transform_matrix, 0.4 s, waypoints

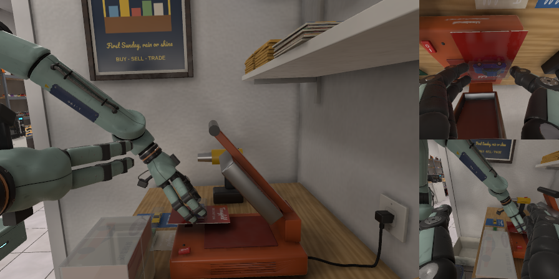R 538 -73 330, -7 100 -7, 100 7 -1, 152, tips 0 -92 177, 15 90 178, -15 90 178. L 728 180 124, 60 3 -80, -5 100 0, 85, tips 0 56 177, 15 -51 178, -15 -52 178. Camera 772 -489 427, 0 98 -17, 100 -1 -4
right matrix: 0.001 0.998 -0.068 0.538 0.070 0.067 0.995 -0.073 0.998 -0.006 -0.070 0.330; gripper: 0.152; thumb: 0.000 -0.092 0.177; index: 0.015 0.090 0.178; middle: -0.015 0.090 0.178
left matrix: -0.801 -0.050 0.596 0.728 -0.040 0.999 0.030 0.180 -0.597 0.000 -0.802 0.124; gripper: 0.085; thumb: 0.000 0.056 0.177; index: 0.015 -0.051 0.178; middle: -0.015 -0.052 0.178

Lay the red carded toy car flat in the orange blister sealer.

right matrix: 0.001 0.998 -0.067 0.538 0.070 0.067 0.995 -0.073 0.998 -0.006 -0.070 0.330
left matrix: -0.792 -0.057 0.608 0.751 -0.046 0.998 0.034 0.140 -0.609 -0.001 -0.793 0.122; gripper: 0.070; thumb: 0.000 0.041 0.176; index: 0.015 -0.039 0.177; middle: -0.015 -0.040 0.177
